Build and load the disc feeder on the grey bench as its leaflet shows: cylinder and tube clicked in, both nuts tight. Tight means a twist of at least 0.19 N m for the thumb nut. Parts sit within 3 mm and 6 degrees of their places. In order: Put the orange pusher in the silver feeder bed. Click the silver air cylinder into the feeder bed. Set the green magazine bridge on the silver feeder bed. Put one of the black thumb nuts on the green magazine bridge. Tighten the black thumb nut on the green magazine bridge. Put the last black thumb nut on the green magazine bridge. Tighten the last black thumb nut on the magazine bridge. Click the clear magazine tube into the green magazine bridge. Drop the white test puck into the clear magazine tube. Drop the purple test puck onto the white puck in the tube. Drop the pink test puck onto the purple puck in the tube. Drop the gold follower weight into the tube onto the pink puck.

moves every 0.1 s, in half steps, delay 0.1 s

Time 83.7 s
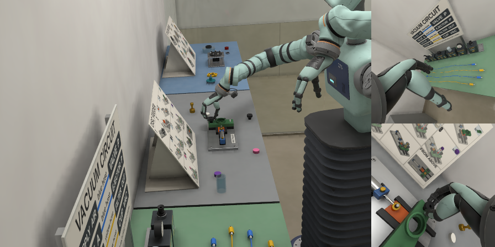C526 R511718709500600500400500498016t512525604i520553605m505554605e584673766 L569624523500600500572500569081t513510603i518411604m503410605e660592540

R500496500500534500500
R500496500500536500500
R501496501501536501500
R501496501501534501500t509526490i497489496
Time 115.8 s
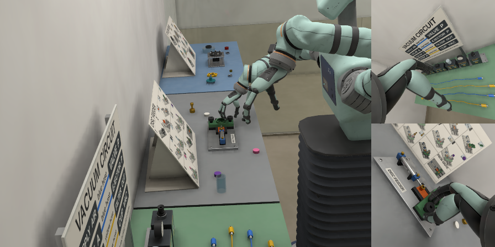C526 R531718709500600500402500479033t511516604i521562605m505563605e605668767 L538624510500600500582500557081t513510603i518411604m503410605e630596521

R499480492
R497472468500498500500
R493470438500496500500t501499500i500501500m500501500
R488476411500496500500t501493500i500507500m500507500
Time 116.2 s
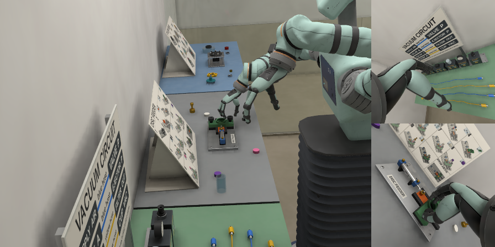C526 R530713701500600500402500478034t512516604i520562605m505563605e599670765 L538624510500600500582500557081t513510603i518411604m503410605e630596521

R483484389500496500500
R483490378500494500500
R483492378499494501500e418548409
R484494379499494501500
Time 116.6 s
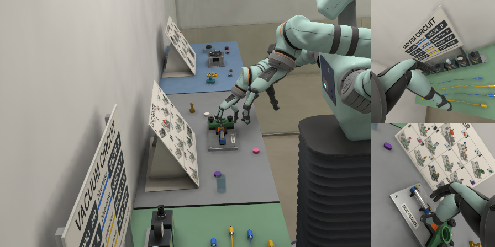C526 R527711679501600501403501475046t513510604i520569605m505569605e585678753 L538624510500600500582500557081t513510603i518411604m503410605e630596521

R487494379
R486494378499496501500
R484494379499494501500
R483494381499494501500
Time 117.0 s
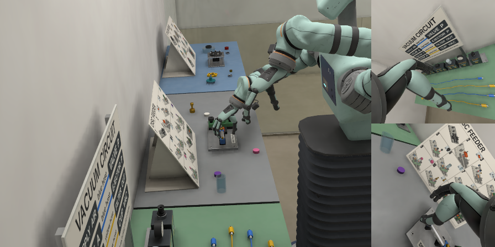C526 R522711648500600501404501471047t513510604i520569605m505569605e566685724 L538624509500600500582500557081t513510603i518411604m503410605e630596521

R483496381499494501500
R484496382499494501500
R484494382499494501500
R483494381
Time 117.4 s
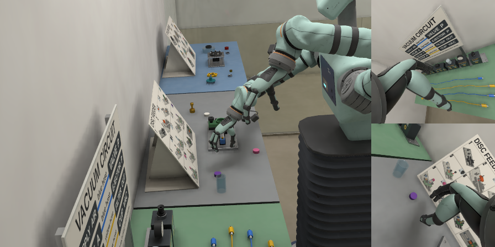C526 R519710624501600501406501467047t513510604i520569605m505569605e560684706 L538624509500600500582500557081t513510603i518411604m503410605e630596521

R483496381497496500500
R485500390496494502500
R487504403496494502500e503460412
R490510430e499454435
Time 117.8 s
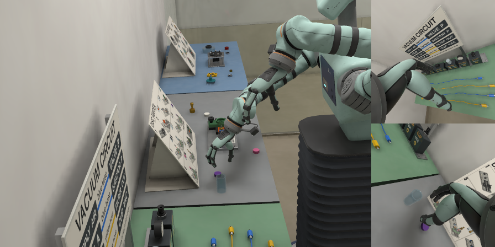C526 R515711596501600501407502463047t513510604i520569605m505569605e558675676 L538624509500600500582500557081t513510603i518411604m503410605e630596521

R494512462497498503500e496464465
R496510486e496482486
hold
hold
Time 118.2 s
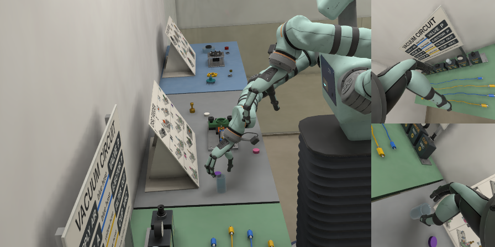C526 R514714590500600501407500462047t513510604i520569605m505569605e558670671 L538624510500600500582500557081t513510603i518411604m503410605e630596521

hold
hold
hold
hold
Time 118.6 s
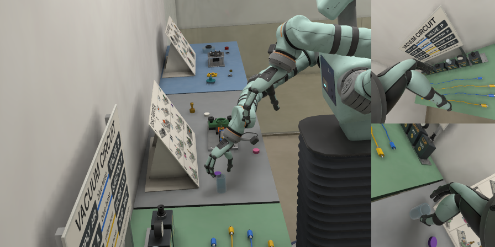C526 R514714590500600500407500462047t513510604i520569605m505569605e558670671 L538624509500600500582500557081t513510603i518411604m503410605e630596521

R502496504
hold
hold
R501498501
R502510504e497494500
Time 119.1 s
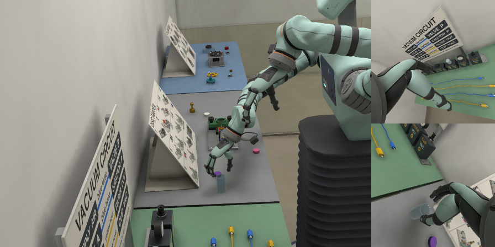C526 R514714590500600500407500462047t513510604i520569605m505569605e558670671 L538624509500600500582500557081t513510603i518411604m503410605e630596521

R503522508t500504500i500497500m500498500e495490503
R501526508t500506500i500495500m500495500e496488502
R502526504i500495500e498490496
R503516503t500504500i500495500m500495500e500494494
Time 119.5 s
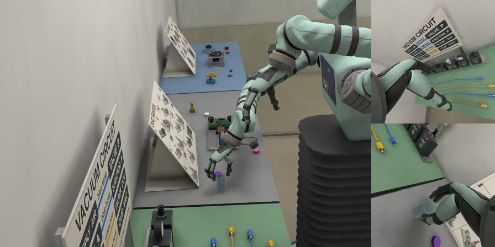C526 R514720591500600500407500462039t513514604i520565605m505566605e557668672 L538624510500600500582500557081t513510603i518411604m503410605e630596521

Rt500504500i500496500m500495500
Ri500496500m500495500
Rt500503500i500496500m500495500
Rt500503500i500496500m500495500
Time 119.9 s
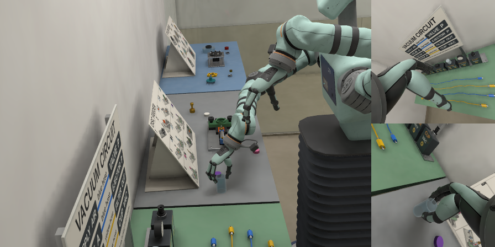C526 R514721591500600500407500462031t513517604i520561605m505560605e557667672 L538624509500600500582500557081t513510603i518411604m503410605e630596521

Rt500498500i500501500m500495500
Rt500505500i500499500m500499500
R501498501t501516497i499494499m500495498
Rt501521495i499491498m500493497
R503496503t501517496i499492498
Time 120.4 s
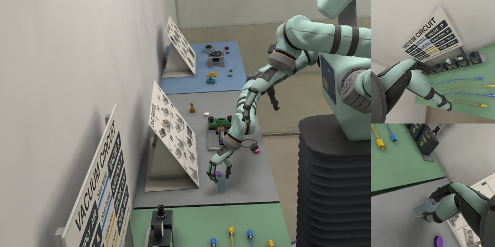C526 R514721591500600500407500462028t513519604i520559605m505558605e557667672 L538624509500600500582500557081t513510603i518411604m503410605e630596521

R502484504t501517496i499491498m500492497
R502470504t501517495
R504446514t501518495
R504428528500502500500t501519495m500491497
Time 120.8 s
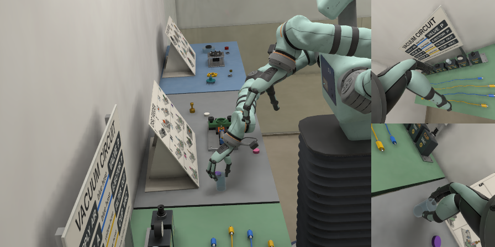C526 R514716592500600500407500462027t513519604i520559605m505558605e555665674 L538624509500600500582500557081t513510603i518411604m503410605e630596521

R505424558t501520494i499490497m500490496
R507434589503500500500t502522493i499489497m500489496e474476587
R509458610t502524492i499488497m500488495e481484603
R510482618503500500500i498488497e492496611
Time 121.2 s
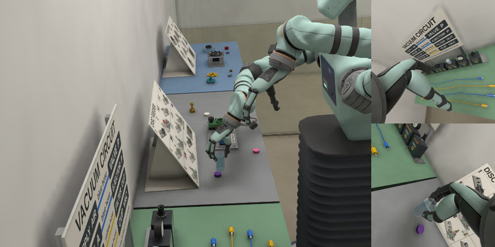C526 R515703603499600500407499463026t513519604i520559605m505558605e551661686 L538624509500600500583500556081t513510603i518411604m503410605e630596521

R510494621
R510498621504500498500
R510500621506500500500
R510500624
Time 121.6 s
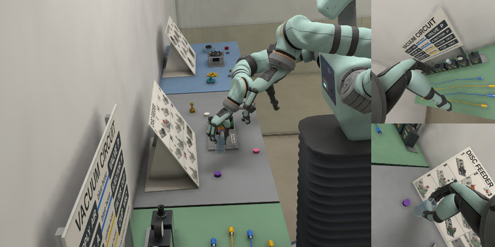C526 R516701629498600502407499463026t513520604i520559605m506558605e551661711 L538624510500600500583500556081t513510603i518411604m503410605e630596521

R510500624504502498500
R510500621506500500500
R510500621
R509500623503500500500
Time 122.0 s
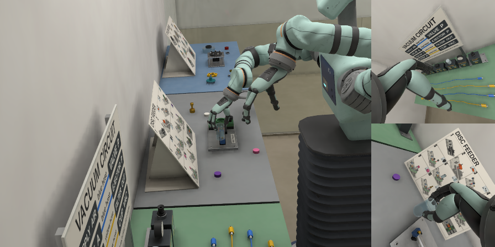C526 R518701659497600505407499463026t513520604i520559605m506558605e563659741 L538624510500600500583500556081t513510603i518411604m503410605e630596521

R509500623503502500500
R512502623504502498500
R510502621504500498500
R510502618504500501500
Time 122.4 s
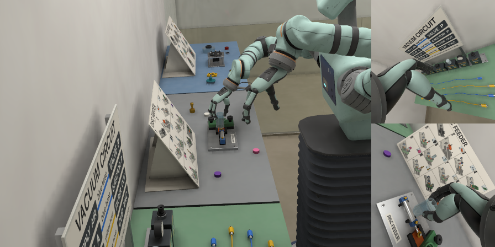C526 R520702686497600507407500463026t513520604i520559605m506558605e580653759 L538624510500600500583500556081t513510603i518411604m503410605e630596521

R509506604
R507512586
R503514556
R503514530503500500500
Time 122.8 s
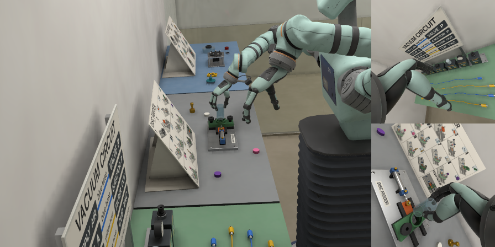C526 R521705707497600508407500463026t513520604i520559605m506558605e593647767 L538624510500600500583500556081t513510603i518411604m503410605e630596521

R502508513
hold
hold
hold
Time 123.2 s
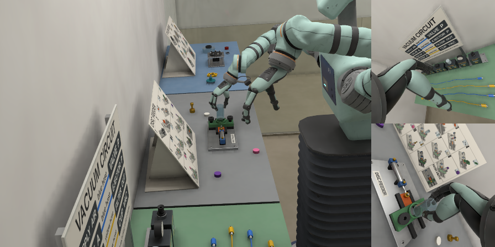C526 R521706709497600509407501463026t513520604i520559605m506558605e594647767 L538624510500600500583500557081t513510603i518411604m503410605e630596521

hold
hold
R501498499
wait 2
R503496500
Rt503524492
R503498500499500501500
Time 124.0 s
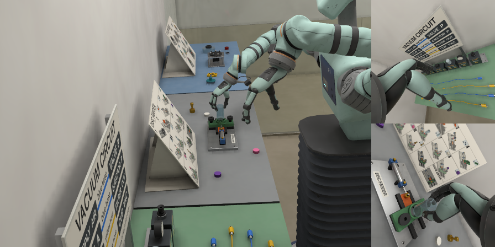C526 R521706709497600509407501463026t513520604i520559605m506558605e593648767 L538624510500600500582500557081t513510603i518411604m503410605e630596521

R503500500
R504502501497500500500
R503506500497500500500
R503506500
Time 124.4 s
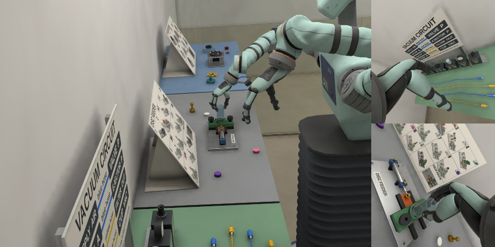C526 R521707709496600508407500463026t514520604i520559605m506558605e594648768 L538624510500600500583500557081t513510603i518411604m503410605e630596521

R503502500
R503500497497500500500
R501500501490500496500
R499500507486500495500
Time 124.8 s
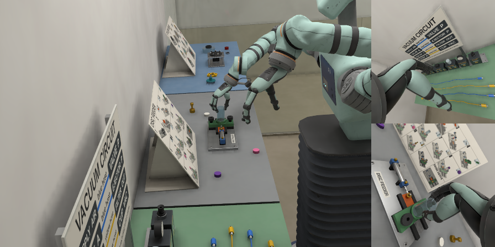C526 R521708709497600506407499463026t514520604i520559605m505558605e595648768 L538624510500600500582500557081t513510603i518411604m503410605e630596521

R498502509490500496500
R500506506494500498500
R501508501
R501506501
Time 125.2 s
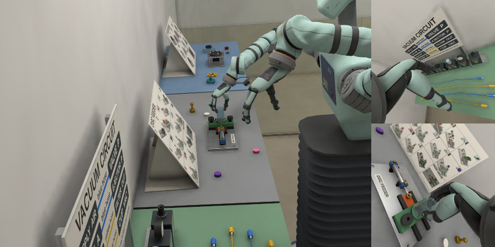C526 R521710710500600499407499463026t514520604i520559605m505558605e595649768 L538624510500600500583500557081t513510603i518411604m503410605e630596521

hold
hold
hold
R503506500
R503510500
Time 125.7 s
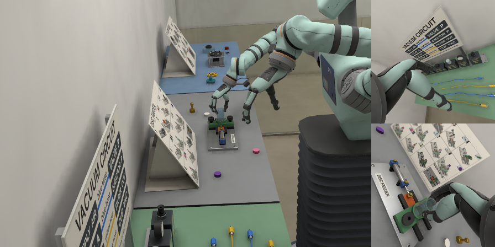C526 R521711710500600499407499463026t514520604i520559605m505558605e595649768 L538624510500600500582500557081t513510603i518411604m503410605e630596521

R503514500
R501516501
R501518501
R501520501
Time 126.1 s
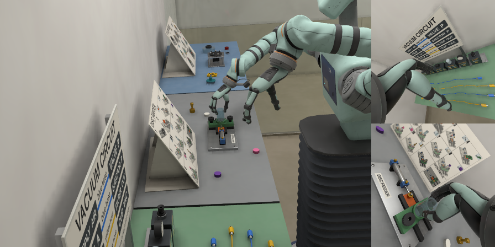C526 R521711710499600499407499463026t514520604i520559605m505558604e595650768 L538624509500600500583500557081t513510603i518411604m503410605e630596521

hold
hold
R504508501
R504500501
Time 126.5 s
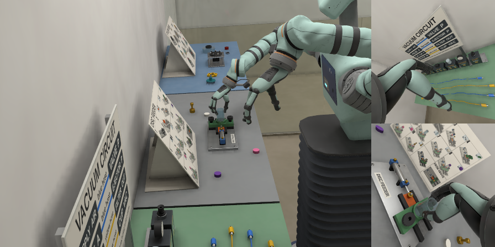C526 R521712710499600499407499463026t514519604i520558605m505558604e595650768 L538624509500600500583500557081t513510603i518411604m503410605e630596521

R503494500
R503488500
hold
hold
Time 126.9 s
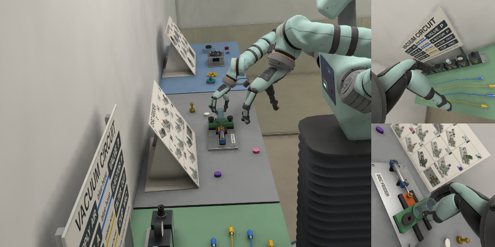C526 R521711710500600499407499463026t514519604i520559605m505558604e595649768 L538624510500600500583500557081t513510603i518411604m503410605e630596521

hold
R503492500
Rt501519495i499491498m500491497
R503490500t500506499i500497499m500497499
Rt500499500i500501500m500501500
Rt500499500m500501500
Rt500499500i500502500m500502500
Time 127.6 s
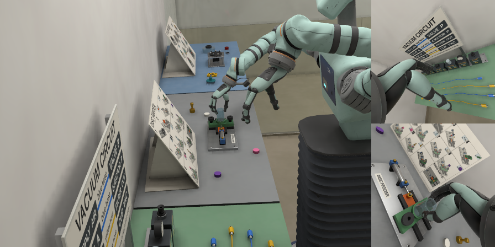C526 R521710710500600499407499463030t514517605i520560605m506559605e596649768 L538624510500600500582500557081t513510603i518411604m503410605e630596521

Rt500498500i500502500m500502500
Rt500494500i500506500m500505500
Rt500493500i500507500m500508500
Rt499495500i500505500m500506500
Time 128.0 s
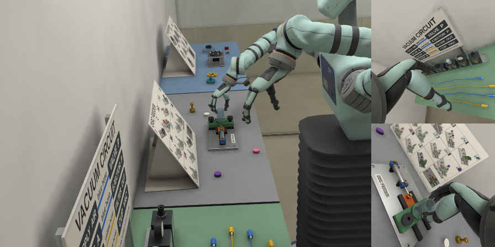C526 R521710710500600499407499463038t514514605i520565605m506563605e595648768 L538624510500600500583500557081t513510603i518411604m503410605e630596521

hold
Rt499502500i500499500m500499500
R501490501t500504500
R502478504t500509499i500496500m500496499
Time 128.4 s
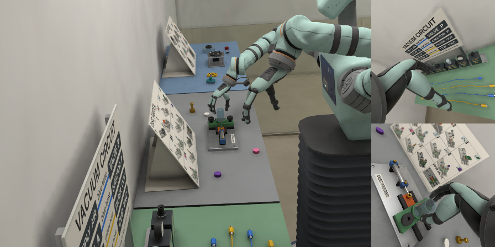C526 R521710710500600499407499463044t513511605i520568605m506568605e595648768 L538624510500600500583500557081t513510603i518411604m503410605e630596521

R493476523t500503500i500499500m500499500
R483482552t500508499i499496499m500496499
R473502575t500497500i500499500m500500501
R469528593
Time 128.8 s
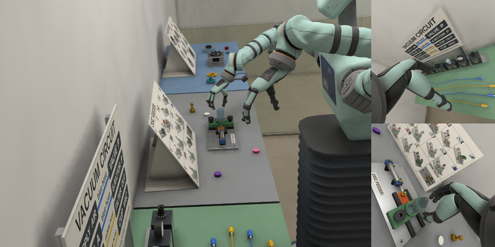C526 R519706715500600499407499463035t513517604i520565605m506565605e597645769 L538624510500600500583500557081t513510603i518411604m503410605e630596521

R466546598
R466552598503500500500
R470552588
R474548571
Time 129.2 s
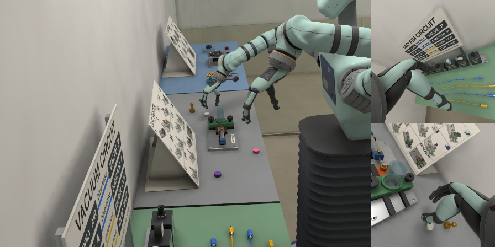C526 R511715736500600499407500463038t513514604i520564605m506565606e598648769 L538624510500600500583500557081t513510603i518411604m503410605e630596521

R485540550
R492530527
R498516511
R500504503
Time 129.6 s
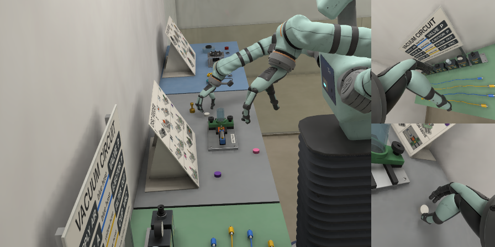C526 R506725748500600499407500463038t513514604i520564605m506565606e595656767 L538624510500600500583500557081t513510603i518411604m503410605e630596521

Re496494499
hold
hold
R501498501
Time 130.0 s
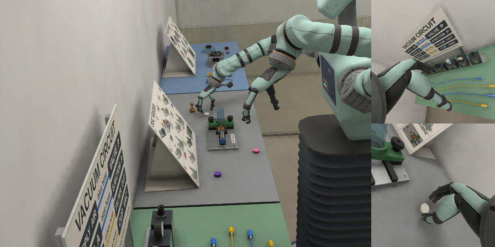C526 R506726748500600500407500463038t513514604i520564605m506565606e595655767 L538624510500600500583500557081t513510603i518411604m503410605e630596521

R501504501
R501510499t500502500i500497500m500496499
R501514499t500505500i500495500m500494499
R501514499i500495500
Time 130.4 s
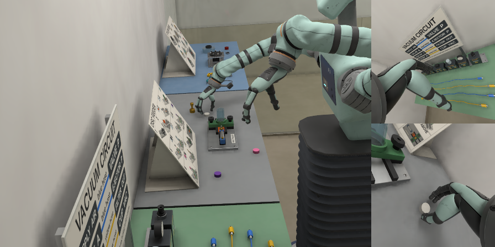C526 R506727748500600500407500463037t513514604i520564605m506564606e594656767 L538624510500600500582500557081t513510603i518411604m503410605e630596521

R503508500t500504500i500495500m500495500
R503502500t500503500i500495500m500496500
Rt500503500i500495500m500496500
Rt500503500i500495500m500496500
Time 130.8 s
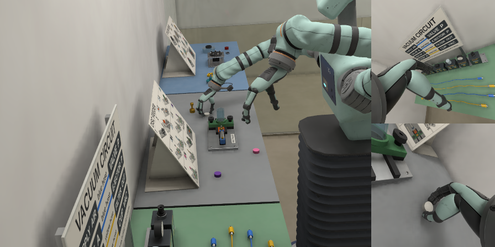C526 R506730748500600500407500463025t513520604i520556605m506557605e594658766 L538624510500600500583500557081t513510603i518411604m503410605e630596521

Rt500504500i500495500m500496500
Rt500499500i499500500m500498500
Rt500503499i499498499m500500499
hold
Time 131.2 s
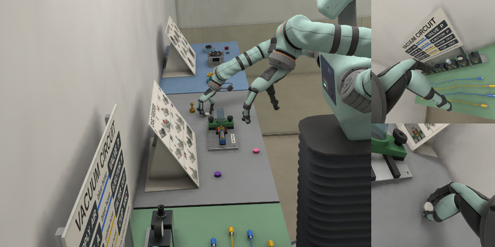C526 R506730748500600500407500463023t513519605i520554606m506554605e594658766 L538624510500600500582500557081t513510603i518411604m503410605e630596521

R503494500t500505500m500499500
R501484499t500504500
R504468493
R511446475
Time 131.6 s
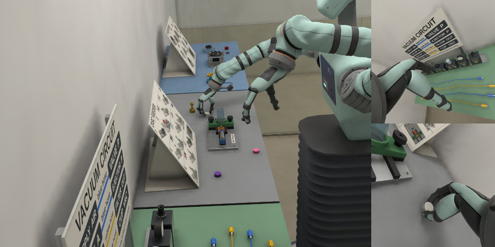C526 R506728748500600500407500463022t513520605i520554605m506555605e595656767 L538624510500600500582500557081t513510603i518411604m503410605e630596521

R519428455
R527420430
R534422410500500500500
R538428400
